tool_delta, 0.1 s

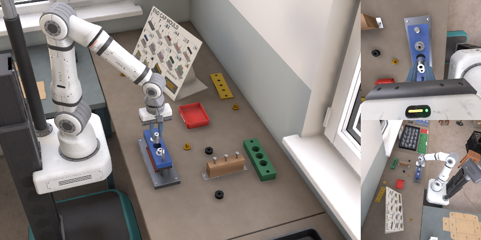R -93 1125 1243, 0 100 1, -95 0 -30, 18. Base. Camera 2015, 0 65 76, 100 0 0

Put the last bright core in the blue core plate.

R500500503500500500482
